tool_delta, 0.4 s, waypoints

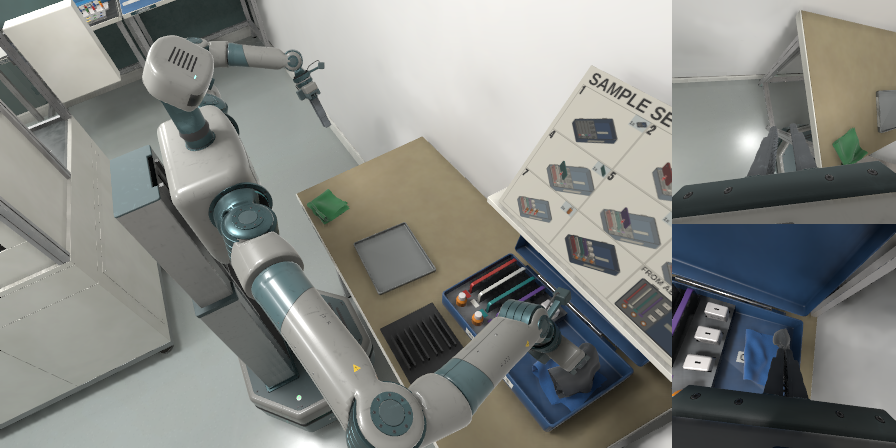R 360 951 320, 57 82 -2, 43 -31 -85, 3. L -214 961 1296, 30 90 -33, 37 -43 -83, 23. Base. Camera 1078, -14 77 63, 98 18 0

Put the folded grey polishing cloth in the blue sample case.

R494466509500500500501 L500500500500500500500
